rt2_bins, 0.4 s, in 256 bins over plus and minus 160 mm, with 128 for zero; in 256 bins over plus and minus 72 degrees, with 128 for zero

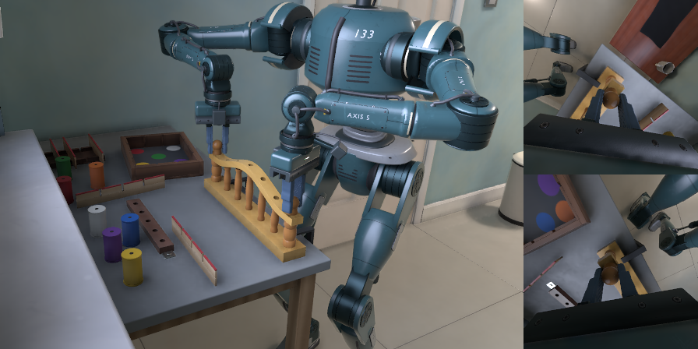R 334 -207 116, 0 1 -100, -76 65 0, 26. L 459 123 122, 0 0 -100, 100 5 0, 26. Base. Camera 1214 629 586, -72 -56 -41, -63 77 5

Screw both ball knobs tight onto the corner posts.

0 128 128 128 128 128 45 200 128 129 129 126 127 44 201 128 128 128
